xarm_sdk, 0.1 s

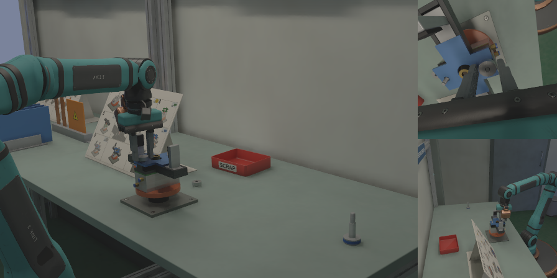R 372 120 151, 0 0 -100, -99 15 0, 34. Camera -416 -1111 584, 62 74 -26, 76 -65 -4
arm.set_servo_cartesian([372.2, 120.2, 151.4, 180.0, -0.1, -98.5])
arm.set_gripper_position(262)

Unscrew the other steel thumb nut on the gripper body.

arm.set_servo_cartesian([372.1, 120.4, 151.5, 179.9, -0.1, -131.0])
